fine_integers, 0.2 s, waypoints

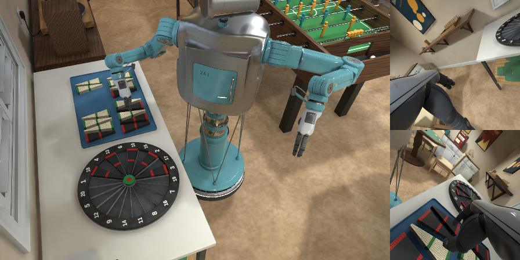R 241 -398 98, 1 1 -100, 77 64 1, 22, tips 15 21 125, 15 73 125, 6 43 74. L 353 399 271, 0 0 -100, -100 0 0, 96, tips 15 12 123, 21 -106 124, 4 -106 125. Base. Camera 1184 243 1149, -64 -20 -74, -32 95 3
24061,-39797,9843,13285,28436,126,2201,1510,2104,12466,1511,7263,12525,607,4346,7403,35277,39919,27113,22207,-22214,16,9600,1512,1197,12310,2121,-10566,12424,409,-10619,12530,0,0,0

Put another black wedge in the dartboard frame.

17118,-41745,5243,13274,28460,62,2120,1525,2154,12372,1502,7230,12520,598,4362,7432,35219,39913,27080,22206,-22218,-5,9600,1512,1197,12310,2121,-10566,12424,409,-10619,12530,-3,-2,1
